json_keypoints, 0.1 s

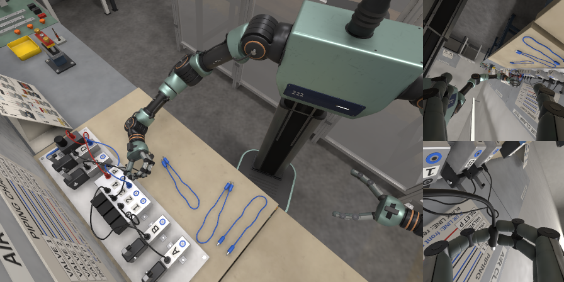R 510 -480 1009, 81 58 7, -54 68 50, 7, tips 0 -13 127, 12 11 130, -12 11 130. L 301 187 1059, -23 -91 -35, 93 -10 -36, 126, tips 0 75 145, 12 -74 147, -12 -74 147. Base. Camera 693 -143 1780, -48 -18 -86, -39 92 2
{"right": {"points": [412.9, -550.0, 1000.3, 517.1, -489.1, 1002.7, 502.9, -471.0, 1015.9], "thumb": [0.0, -12.9, 127.2], "index": [11.5, 10.7, 129.8], "middle": [-11.5, 10.9, 129.9]}, "left": {"points": [329.0, 296.2, 1100.3, 368.8, 180.0, 1032.2, 233.5, 194.3, 1085.3], "thumb": [0.0, 75.1, 145.5], "index": [11.5, -74.1, 146.5], "middle": [-11.5, -74.1, 146.5]}, "base": [0.0, 0.0, 0.000]}

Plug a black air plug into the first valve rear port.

{"right": {"points": [413.5, -531.4, 986.3, 521.8, -484.3, 1009.5, 512.1, -472.5, 1022.5], "thumb": [0.0, 2.1, 117.2], "index": [11.5, -3.2, 121.1], "middle": [-11.5, -3.9, 121.4]}, "left": {"points": [328.9, 296.4, 1100.2, 368.9, 180.1, 1032.2, 233.5, 194.4, 1085.2]}, "base": [-0.2, -0.2, 0.000]}
